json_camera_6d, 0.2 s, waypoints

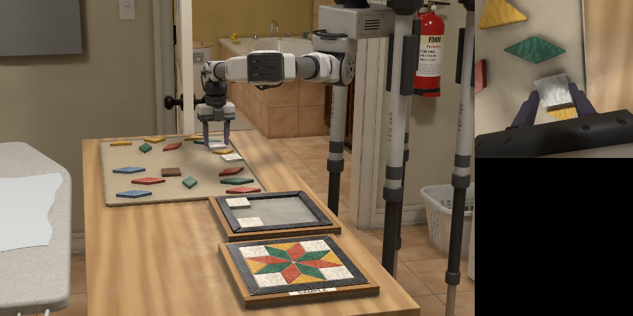R -66 -52 2300, 0 95 30, 97 -8 24, 53. Base. Camera 655, 0 -96 -29
{"arm": {"position": [-0.066, -0.052, 2.300], "rotation": [-0.257, -0.292, 0.921, 0.966, -0.079, 0.245], "gripper": 0.053}, "base": [0.000, 0.000, 0.000]}

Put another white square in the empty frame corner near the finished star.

{"arm": {"position": [-0.057, -0.063, 2.273], "rotation": [-0.308, -0.289, 0.907, 0.951, -0.090, 0.294], "gripper": 0.047}, "base": [0.000, 0.000, 0.000]}
